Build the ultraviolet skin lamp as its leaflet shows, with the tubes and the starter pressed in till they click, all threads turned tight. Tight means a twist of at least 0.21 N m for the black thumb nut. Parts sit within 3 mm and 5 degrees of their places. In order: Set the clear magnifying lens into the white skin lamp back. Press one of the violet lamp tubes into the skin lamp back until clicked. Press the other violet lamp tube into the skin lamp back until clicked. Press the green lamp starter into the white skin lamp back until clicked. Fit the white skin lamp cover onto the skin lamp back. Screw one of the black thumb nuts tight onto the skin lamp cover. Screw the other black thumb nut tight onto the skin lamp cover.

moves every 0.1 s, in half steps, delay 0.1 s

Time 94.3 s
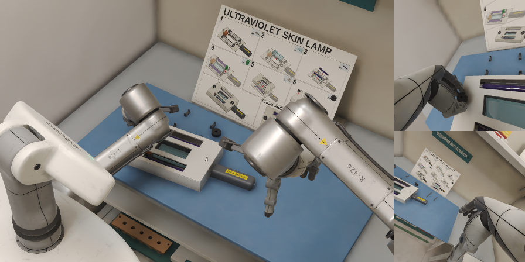C544 R546737456500600500560500580104t509490633i525612635m507613635r489613631e595706380 L469810568500600500525500403021t516468634i526431636m507431635r489456570e415794488

L499498499500542500500t501486496i499508498m500506498r500500497
L499498499500572500500t500489497i499507498m500504499r500500497
L500498500499600499500t500488497r500500497e401484526
L499498501499616499500t500487496i499509498m500505498r500499497
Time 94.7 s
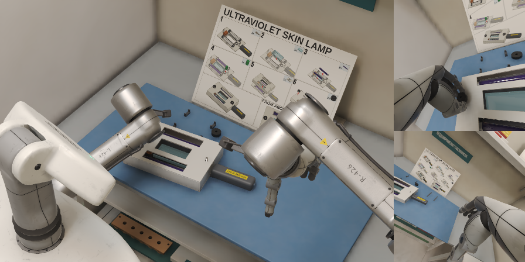C544 R546737456500600500560500580104t509490633i525612635m507613635r489613631e595706380 L468810568499600500498500400019t516467634i526431635m506432635r490456566e407795489

L499498499500620497500t501484496m500506498r500499497
L499498499500620497500t501484495
L500498497497622497500t500484495i498509497r500499498
L501498499497622497500t500484495e474418572
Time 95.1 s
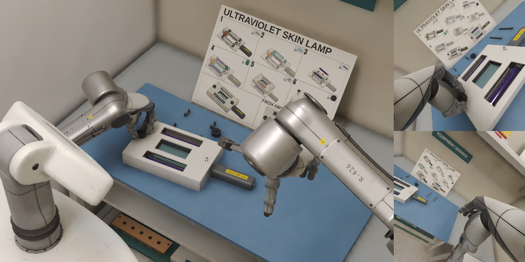C544 R546737456500600500560500580104t509490633i525612635m507613635r489613631e595706380 L468810569498600501424499435019t516467634i527431636m506432635r489455562e386785498

L500498497497620497500t500484495r499499499
L500496497497610497500t500492498i499505499m500503499
L500496497497590497500t500499500i501500500m500499500r500501501
Lt500501500i500499500r501501501
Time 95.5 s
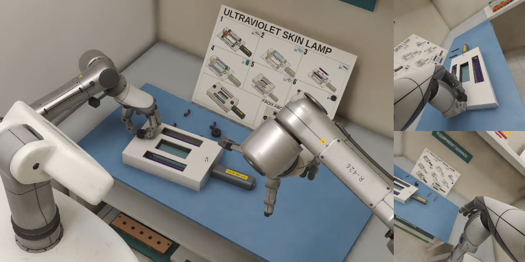C544 R546737456500600500560500580104t509490633i525612635m507613635r489613631e595706380 L469811569499600501401499514019t516467634i526431635m506433635r489454560e385769512

L500496494499486499500i500499500m500499500
L497498494500436500500t500500499i500499500m500499500e470540465
L497498494500402500500t500500499i500498500m500498500
L499498496500384500500t499504500i500495500m500495500e477572435
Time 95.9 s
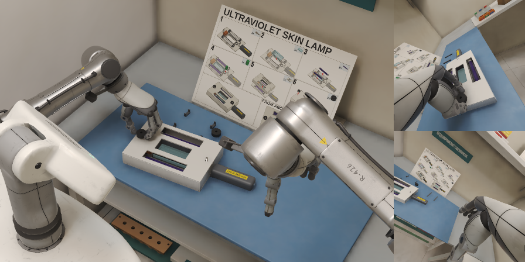C544 R546737456500600500560500580104t509490633i525612635m507613635r489613631e595706380 L468810569500600500401500514023t515470634i526430636m506430635r490455561e384769512

L500498497501378499500m500496500r500501505
L501498499501376499500m501497500r500501506
L503496500503376500500m501499500r500501506e573572440
L501496499504376501500t501496500i499505500m500504500r500500506
